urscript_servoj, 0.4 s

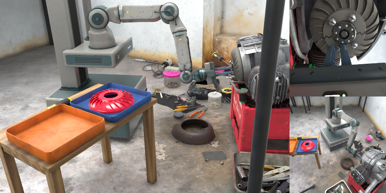R joints -12 84 -26 88 6 -90 -81, 762 -43 394, 98 12 17, -19 25 95, 12. Torso joints 112. Base. Camera 745 -1589 952, -25 87 -42, 97 25 -6
servoj([-0.2059, 1.4741, -0.4455, 1.5417, 0.1073, -1.5706, -1.4158])
rq_move(226)
set_torso([0.112])
set_base([0.000, 0.000, 0.0000])

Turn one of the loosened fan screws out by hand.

servoj([-0.1622, 1.4588, -0.3884, 1.5394, 0.0648, -1.5799, -1.2750])
rq_move(203)
set_base([0.000, 0.000, -0.0002])
